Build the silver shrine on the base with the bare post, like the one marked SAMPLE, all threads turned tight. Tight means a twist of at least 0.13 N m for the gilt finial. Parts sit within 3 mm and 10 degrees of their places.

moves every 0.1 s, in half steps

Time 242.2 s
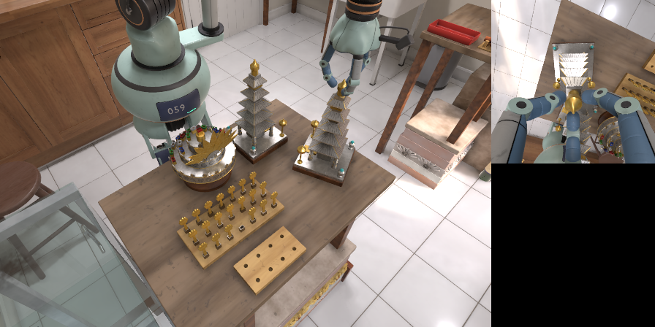C550 R553599392501600501415501447023t500482647i518510646m483510647e481508431

Rt500506500i496498500m504498500
Rt500500499i496498500m504498500
Rt500504498i497498499m503498499
R500502500t500510495i490494494m510494494
R500504500t500516492i484491490m517490489
R500504500t500517492i482490489m518489489
R500502500500504500500
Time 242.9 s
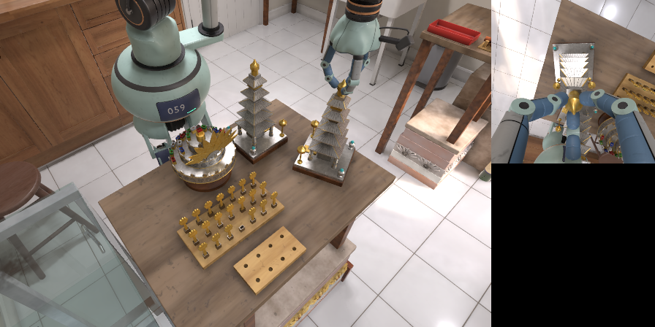C550 R553600393501600501415501447017t500484646i515509646m486508646e481509431

R500502500499528502500
R500502500499556502500
R498504499500568500500
R498504499500570500500
R499504498500568500500i480494490m514486490
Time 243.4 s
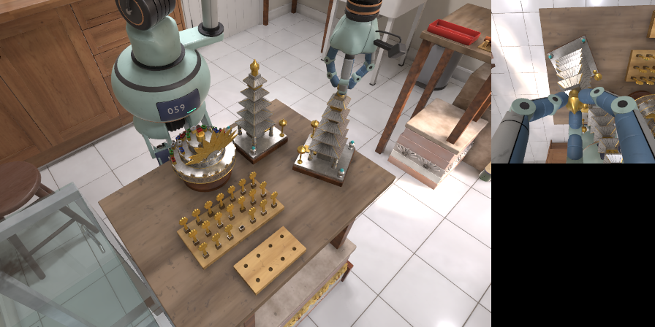C550 R553600393501600501400501490017t500485646i518506646m489511646e481509431

R499506498500564500500
R499506498499540502500i478495489m512485490
hold
hold
Ri478496489m512484490
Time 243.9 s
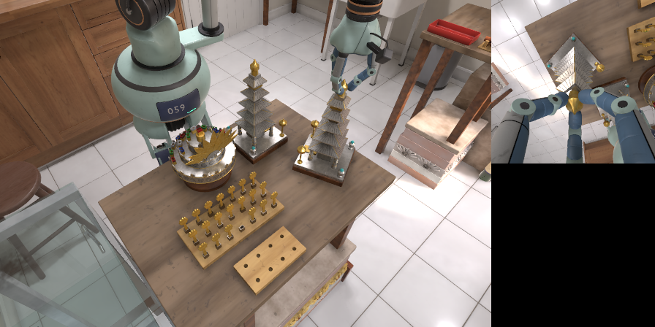C550 R553600393500600501402500520017t500485646i517506646m488510645e481509431

Rt500512494i485495493m510488493
Rt500504498i494499498m503496498
Rt500499500i501500500m499501500
Rt500497500i503502500m498502500
Rt500496500i504503500m496503500
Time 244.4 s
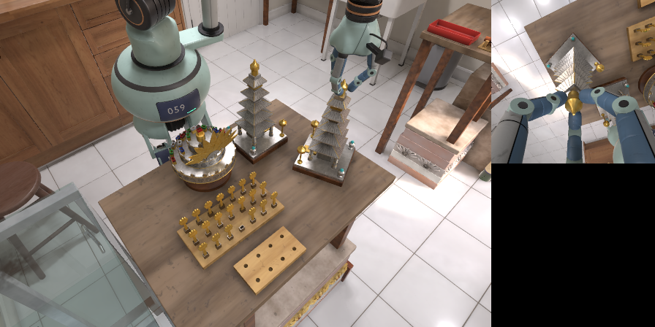C550 R553600393500600501402500520021t500482647i519507646m486511646e481509431

Rt500491499i507506500m492503500
Ri503504501m493502501
Rt500495500i501503501m495500501
hold
hold
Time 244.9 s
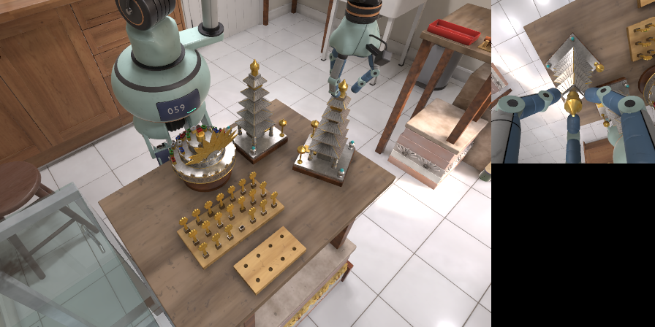C550 R553601392500600501402500520036t500473647i523513647m478513647e481509431

R500500500501458498500t500501500m499500500
R500500500501418498500
R500500500500404500500
R500500500500402500500
R500500500500402500500
